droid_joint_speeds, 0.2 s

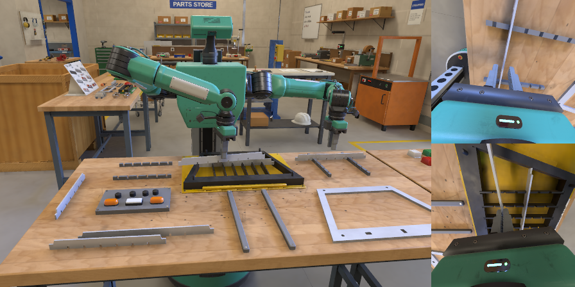R joints 111 14 -111 105 -73 72 -16, 493 16 88, 0 -3 -100, -98 -18 1, 3. L joints 120 102 -117 126 87 -95 -65, 363 509 62, 0 -1 -100, 100 0 0, 24. Torso joints 586. Base. Camera 1516 -127 509, -93 10 -34, 11 99 1

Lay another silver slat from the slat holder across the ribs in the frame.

[-0.05, -0.48, 0.04, -0.34, 0.07, -0.07, 0.69, 1.00, -0.03, 0.03, -0.04, -0.01, -0.05, 0.05, -0.03, 0.78, 0.008, 0.000, 0.000, 0.00]
